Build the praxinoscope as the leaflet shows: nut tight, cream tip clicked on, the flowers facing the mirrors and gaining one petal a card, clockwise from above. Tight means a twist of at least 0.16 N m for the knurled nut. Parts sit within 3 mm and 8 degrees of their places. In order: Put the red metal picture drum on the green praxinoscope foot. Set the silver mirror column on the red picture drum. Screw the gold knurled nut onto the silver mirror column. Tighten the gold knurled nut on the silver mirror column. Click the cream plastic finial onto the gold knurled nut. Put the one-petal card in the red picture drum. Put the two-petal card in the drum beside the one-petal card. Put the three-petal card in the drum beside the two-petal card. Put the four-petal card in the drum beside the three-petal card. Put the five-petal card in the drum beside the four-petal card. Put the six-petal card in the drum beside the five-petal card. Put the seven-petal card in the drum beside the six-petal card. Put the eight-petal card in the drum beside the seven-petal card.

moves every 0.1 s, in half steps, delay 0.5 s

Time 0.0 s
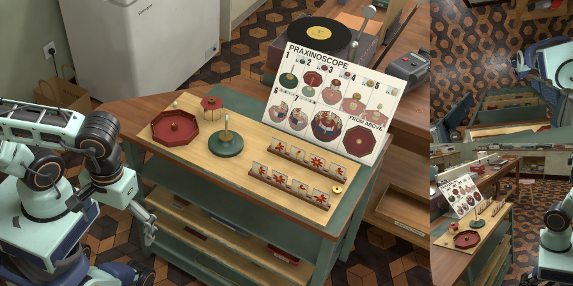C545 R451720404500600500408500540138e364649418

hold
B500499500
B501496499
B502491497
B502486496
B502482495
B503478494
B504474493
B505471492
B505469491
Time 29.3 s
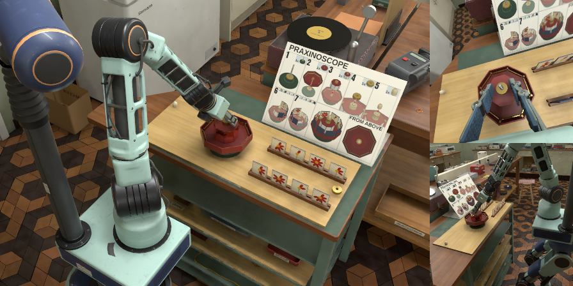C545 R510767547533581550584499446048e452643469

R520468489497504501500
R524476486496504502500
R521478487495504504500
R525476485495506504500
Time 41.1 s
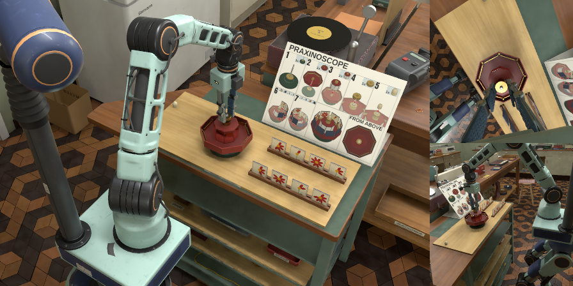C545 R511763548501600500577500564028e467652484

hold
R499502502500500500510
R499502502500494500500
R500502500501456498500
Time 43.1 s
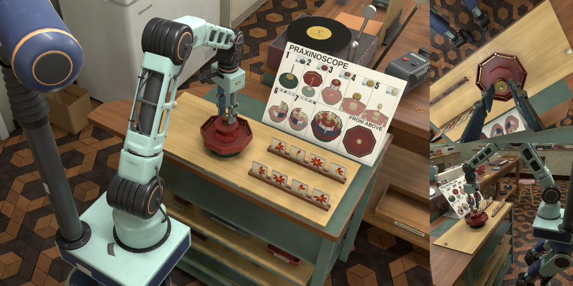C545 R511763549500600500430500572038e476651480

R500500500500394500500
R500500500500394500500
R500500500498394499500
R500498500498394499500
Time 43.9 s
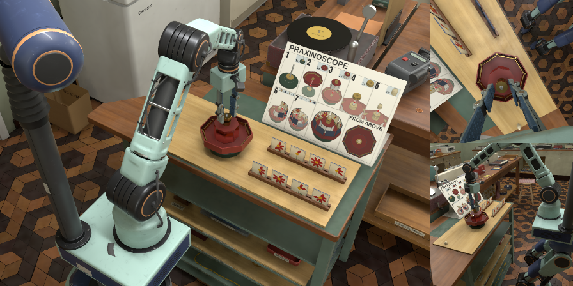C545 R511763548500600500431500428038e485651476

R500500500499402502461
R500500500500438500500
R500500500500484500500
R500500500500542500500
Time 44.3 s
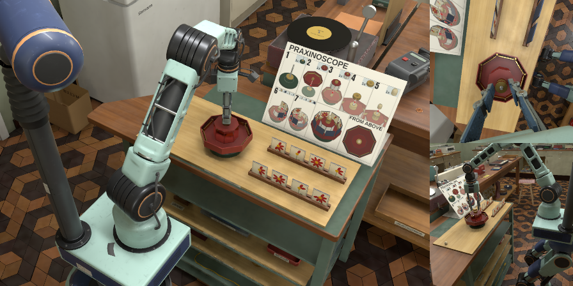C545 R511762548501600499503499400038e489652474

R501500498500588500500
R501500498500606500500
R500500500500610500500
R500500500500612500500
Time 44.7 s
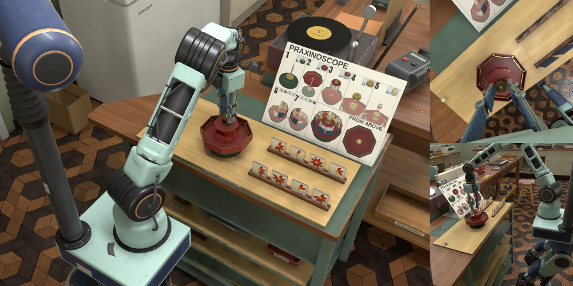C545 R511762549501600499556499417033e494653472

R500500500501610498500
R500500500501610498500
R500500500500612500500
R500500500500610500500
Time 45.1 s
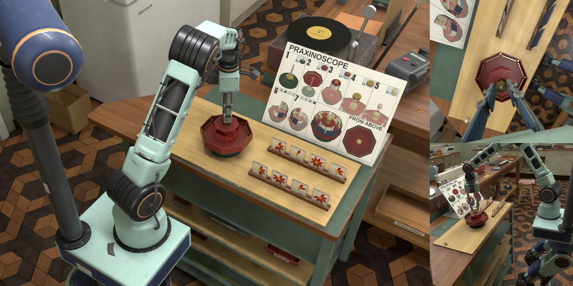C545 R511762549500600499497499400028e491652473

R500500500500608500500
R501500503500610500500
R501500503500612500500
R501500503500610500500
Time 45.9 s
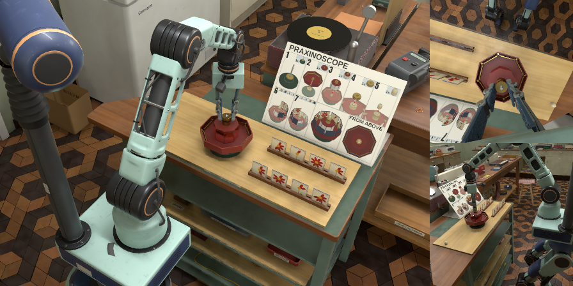C545 R511763548500600500401500512028e481651477

R502500501501612498500
R502500501501610498500
R502500501500610500500
R502500501500610500500
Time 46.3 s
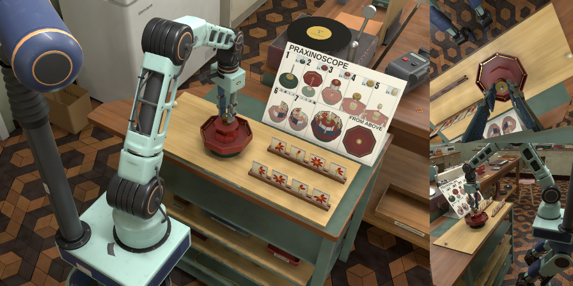C545 R511763548500600500433500574028e476650479

R502500501501610498500
R502500501501612498500
R502500501500612500500
R502500501500612500500
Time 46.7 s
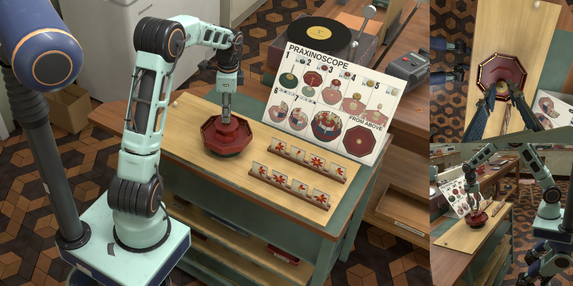C545 R511763548500600500521500598028e471651482

R500500500500602500500
R500500500500564500500
hold
hold
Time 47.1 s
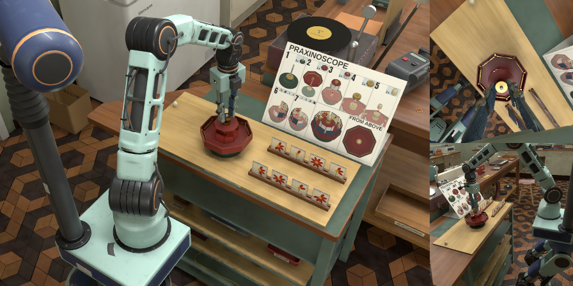C545 R511763549500600500580500560028e467652484

hold
R500500500500500500510
R500500500500494500500
R500500500500456500500
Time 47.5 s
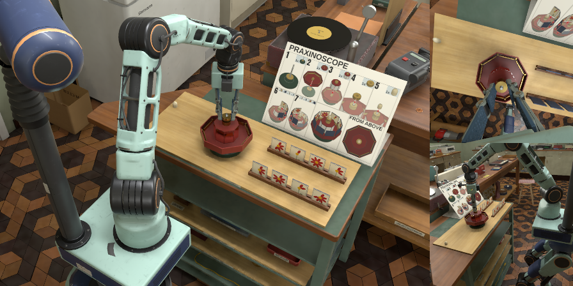C545 R511763549500600500600500495028e462653487

R500500500500414500500
R501500498500394500500
R500500500500388500500
R500500500500390500500
R500500500500390500500
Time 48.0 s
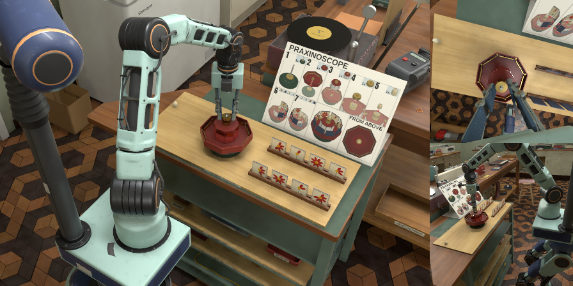C545 R511763549501600500600499495036e462653487

R500500500500390500500
R500500500500390500500
R500500500500392500500
R500500500500390500500
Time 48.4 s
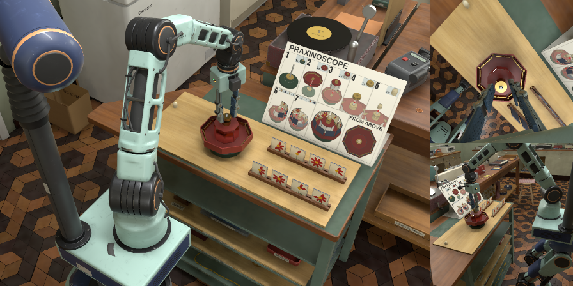C545 R511763548501600500584499554038e467652484

R500500500500390500500
R500500500500390500500
R500500500500392500500
R500500500500392500500
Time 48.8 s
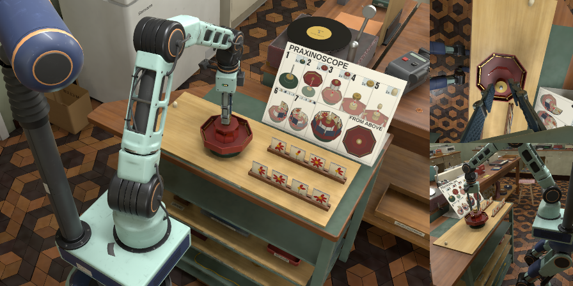C545 R511763549500600500507500600038e472651482

R501500498498390499500
R501500498498388499500
R500500500500390500500
R500500500500392500500
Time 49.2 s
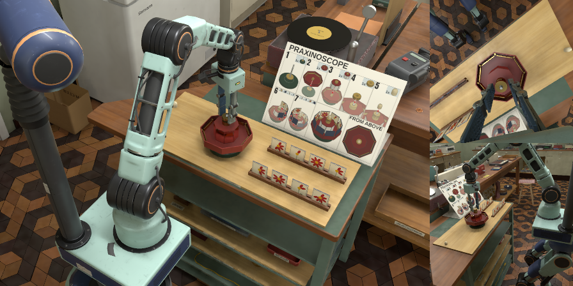C545 R511763549500600500431500573038e476651479

R500502500500390500500
R500502500500390500500
R500500500498392499500
R500498500498390499500
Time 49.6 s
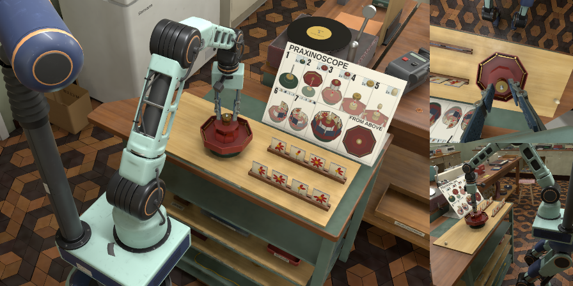C545 R511763548500600500400500498039e481651477

R500500500499390502500
R501502498499390502500
R501500498500390500500
R500500500500398500461
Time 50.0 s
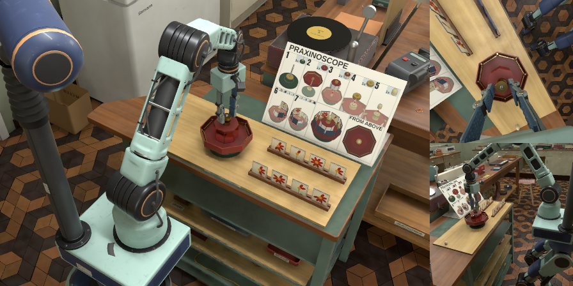C545 R511763549500600500433500426038e486651475

R500500500500438500500
R500500500500484500500
R498500499500542500500
R501500498500588500500
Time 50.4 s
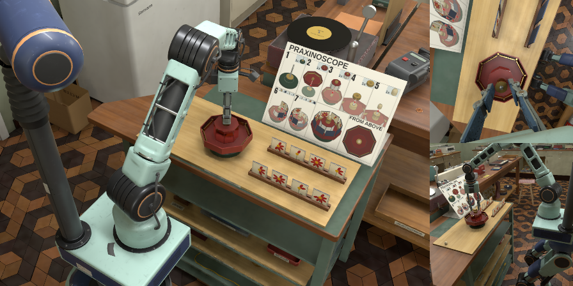C545 R511763549500600499509499400038e491653473

R501500498500608500500
R498500499500612500500
R500500500500612500500
R500500500500610500500
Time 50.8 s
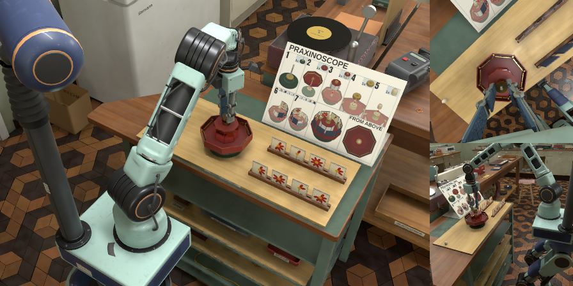C545 R511763549501600500554499416029e494653472

R500500500500610500500
R499500502501610498500
R499500502501610498500
R499500502500612500500
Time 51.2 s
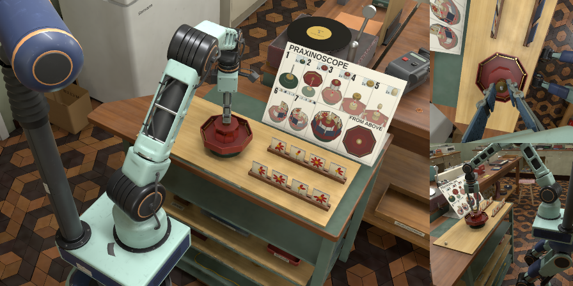C545 R511763549500600499484499401028e489652474

R501500503500610500500
R501500503501610498500
R501500503501610498500
R501500503501610498500
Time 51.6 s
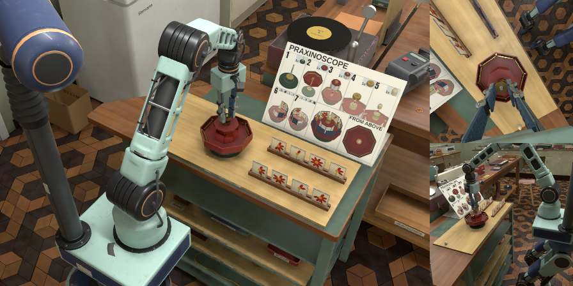C545 R511763548500600499417500445028e484651476

R501500503501610498500
R502500501501610498500
R503500502501612498500
R503500502500612500500
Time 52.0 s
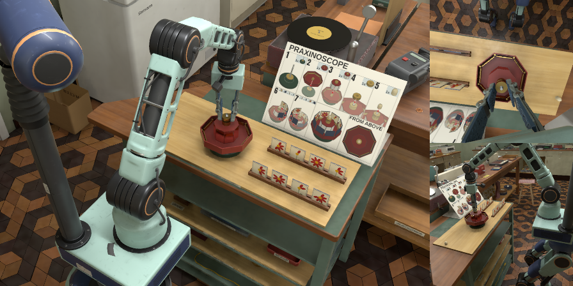C545 R511763548500600499403500525028e479651478

R503500502500610500500
R502500501501610498500
R502500501501612498500
R502500501501610498500
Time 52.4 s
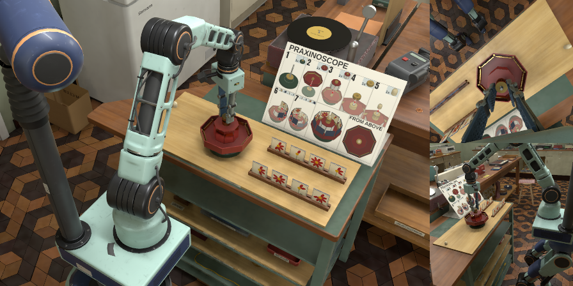C545 R511763548500600500452500588028e475651480

R503500499501610498500
R503500499500612500500
R503500499500610500500
R500500500498602499500
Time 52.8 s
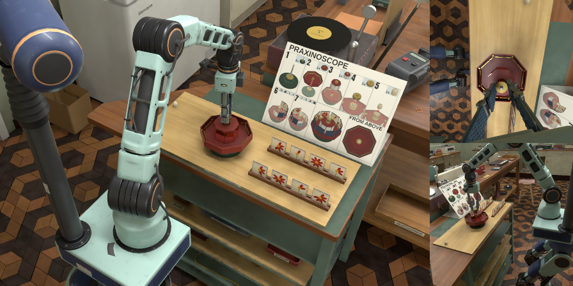C545 R511763548500600500533500594028e470651483

R500500500498566499500
hold
hold
hold
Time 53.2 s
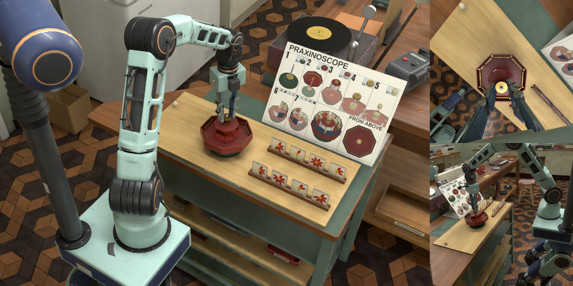C545 R511763549500600500592500539028e465652485

R501500498501500498510
R501500498501494498500
R500500500500456500500
R499500502500412500500
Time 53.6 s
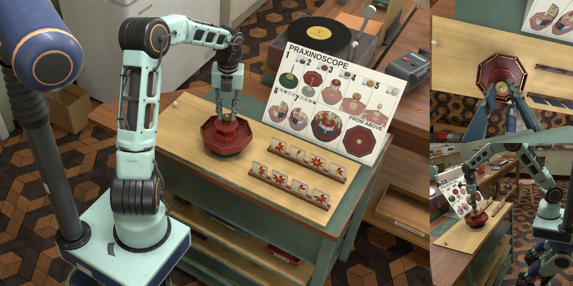C545 R511763549500600500600500491028e462653488

R500500500500392500500
R500498500498388499500
R500500500498390499500
R500500500500390500500
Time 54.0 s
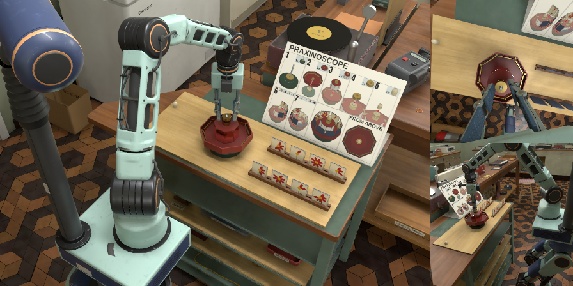C545 R511763548501600500600499496038e462653487

R501500498500392500500
R500500500500390500500
R500500500499390502500
R500500500499388502500
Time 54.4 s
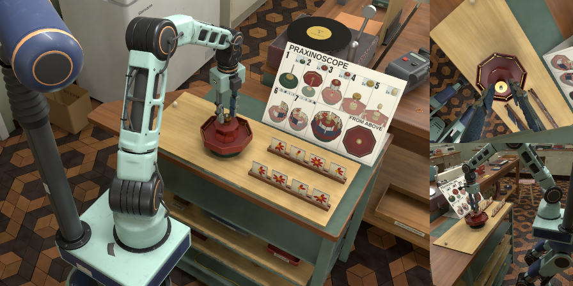C545 R511763549501600500572499569038e467652485

R500500500500388500500
R500500500500390500500
R500500500500390500500
R500500500500390500500
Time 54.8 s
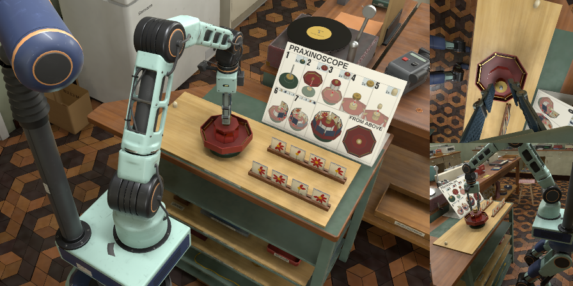C545 R511763549501600500499500600038e471651482

R500500500500390500500
R501500498498388499500
R500502500498390499500
R500500500500390500500
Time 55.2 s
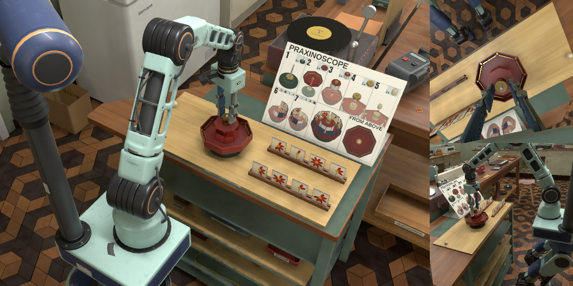C545 R511763549500600500433500574038e476651480

R500500500500392500500
R501500498500392500500
R500500500499390502500
R500500500500390500500
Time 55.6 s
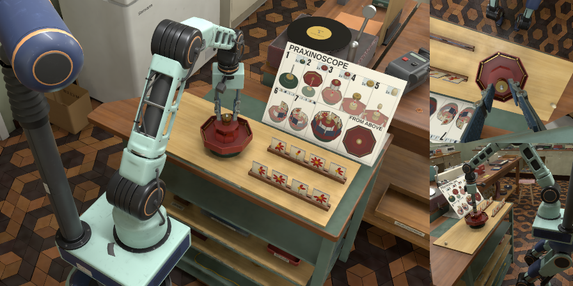C545 R511763549500600500400500500038e481651477

R500500500500390500500
R500500500498390499500
R502502501500392500500
R500502500500398500461
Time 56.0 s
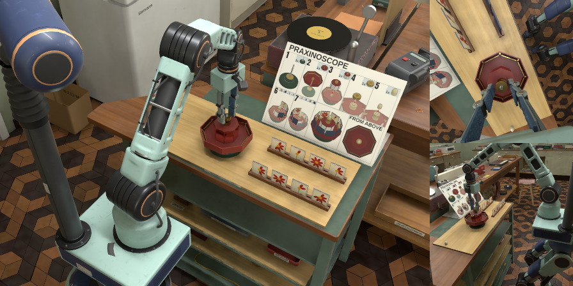C545 R511763549500600500432500426038e486651475

R501500498500436500500
R500500500500484500500
R501500498500542500500
R500500500500588500500
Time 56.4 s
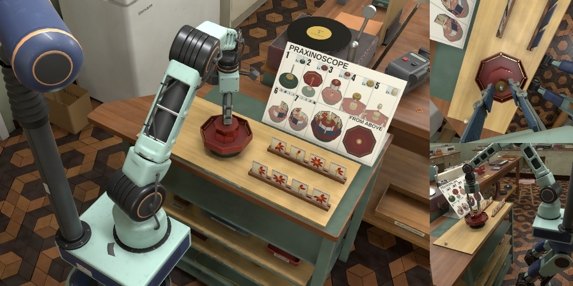C545 R511763549501600499519499402038e491653474

R500500500500608500500
R500500500500612500500
R500500500500610500500
R499500502500610500500
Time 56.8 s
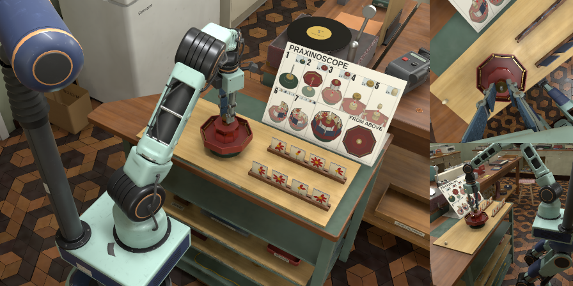C545 R511763549501600500554499416028e494654472

R499500502500610500500
R499500502501610498500
R499500502501610498500
R501500503502610501500
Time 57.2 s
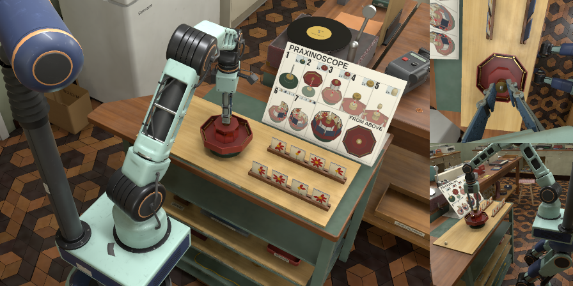C545 R511763549500600499473499404028e489652474

R501500503503612499500
R501500503501610498500
R501500503500608500500
R502500504501610498500
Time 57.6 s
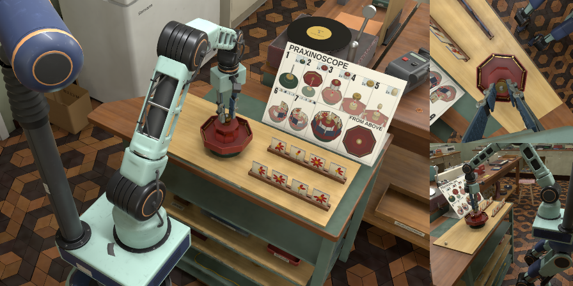C545 R511763548500600499416500445028e484651476

R502500504501610498500
R502500504501610498500
R502500504501612498500
R503500502501612498500
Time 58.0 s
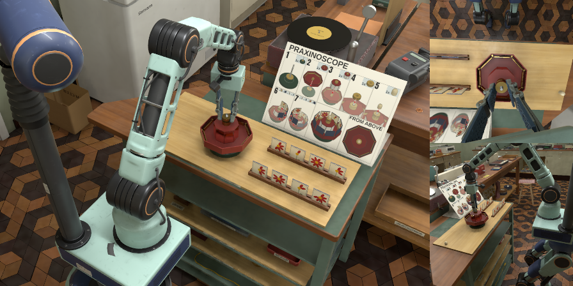C545 R511763548500600500403500525028e480651478

R503500502501610498500
R503500502501610498500
R503500502500612500500
R503500502500610500500
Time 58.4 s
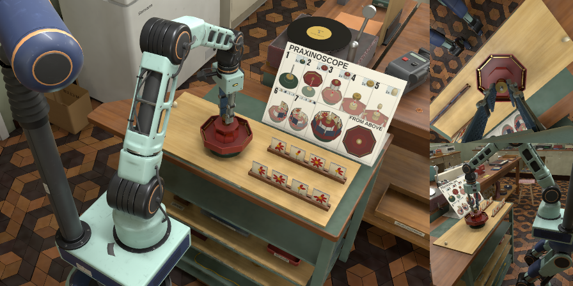C545 R510763548500600500462500592028e475651480

R502500501501610498500
R502500501499610497500
R502500501500612500500
R502500501500602500500
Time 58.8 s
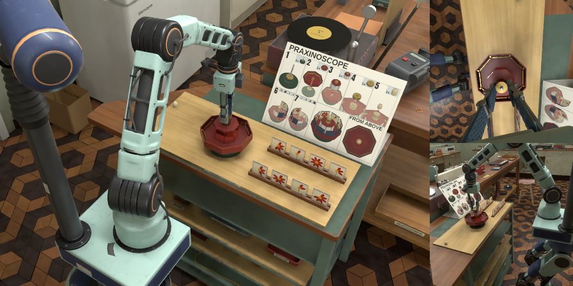C545 R510763549500600500534500594028e470651483

R500500500501566498500
hold
hold
R500500500498500499500
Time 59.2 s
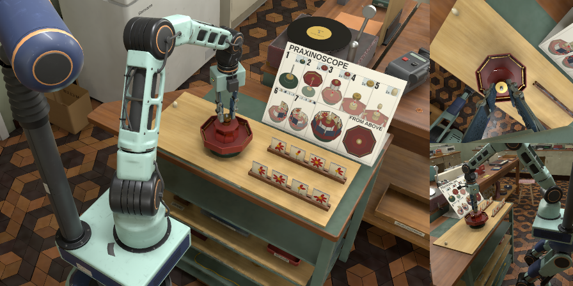C545 R511763549500600500595500530028e465652486

hold
hold
R500500500500500500511
R500500500500494500500
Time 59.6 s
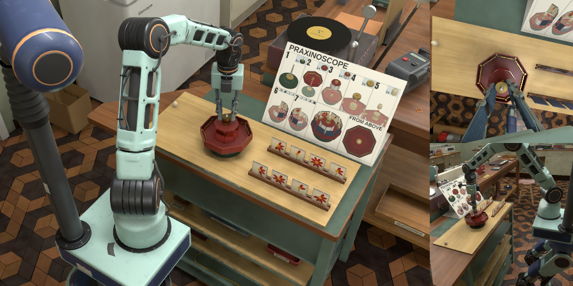C545 R511763549501600500600499491028e462653487

R500500500500454500500
R501500498500412500500
R501500498500394500500
R500500500500390500500
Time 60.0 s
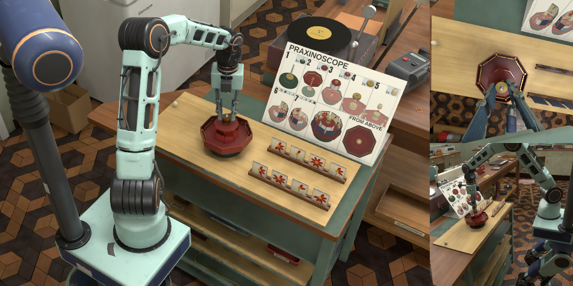C545 R511763549501600500600499491028e462653488

R499500502500390500500
R502500501500388500500
R500498500500390500500
R500498500500392500500
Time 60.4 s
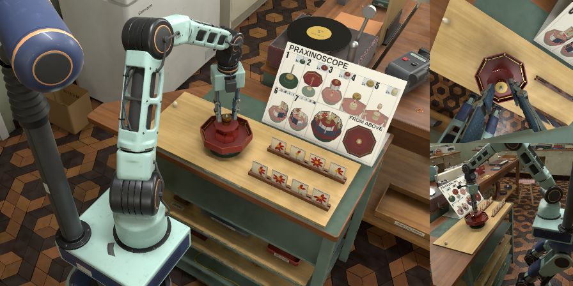C545 R511764549501600500594499534039e464653486

R500500500500392500500
R500500500500390500500
R500500500500390500500
R500500500500390500500
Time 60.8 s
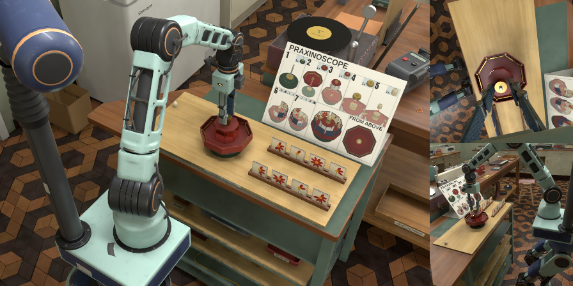C545 R511764549500600500539500592039e469652484

R500502500500390500500
R500500500500390500500
R501500498498388499500
R501500498498390499500
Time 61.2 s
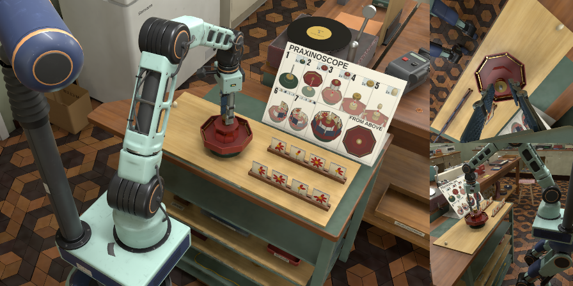C545 R511763549500600500459500591039e474651481

R500502500499392502500
R500500500499390502500
R500500500500390500500
R500500500500390500500
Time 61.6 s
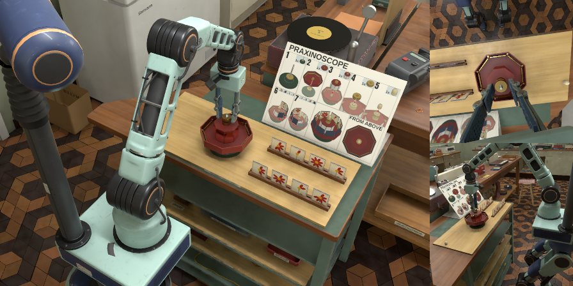C545 R511763549500600500405500530039e479651479

R500500500500388500500
R500500500500390500500
R499500497500390500500
R501502498500390500500
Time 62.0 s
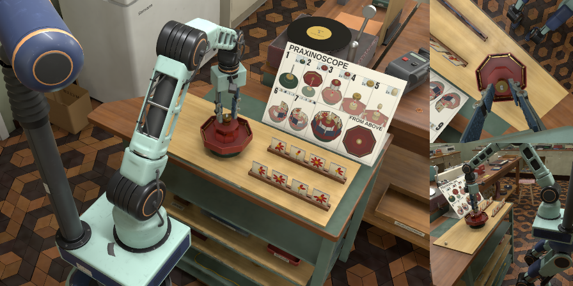C545 R511763549500600499409499460039e484652477

R500500500500390500500
R500500500500398500461
R500500500500436500500
R500500500500482500500
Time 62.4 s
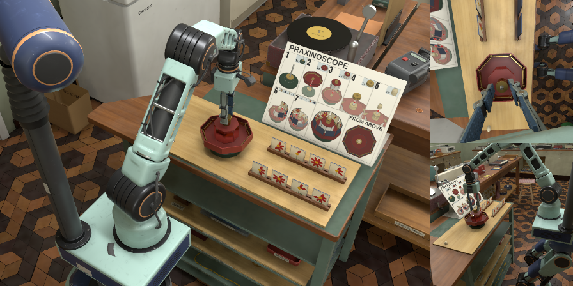C545 R511763549500600499478499403039e488652475

R500500500500538500500
R500500500500580500500
R500500500500598500500
R500500500500602500500
